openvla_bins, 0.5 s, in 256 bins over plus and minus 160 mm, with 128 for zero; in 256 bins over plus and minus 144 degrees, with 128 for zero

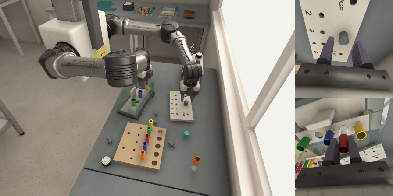R -21 -79 1001, 0 74 67, 49 -58 65, 21. L 217 1 998, 0 74 67, 100 5 -5, 42. Base. Camera 739, 1 -74 -67

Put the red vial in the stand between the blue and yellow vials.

128 143 141 128 126 126 49 128 128 128 128 128 128 114 128 128 128
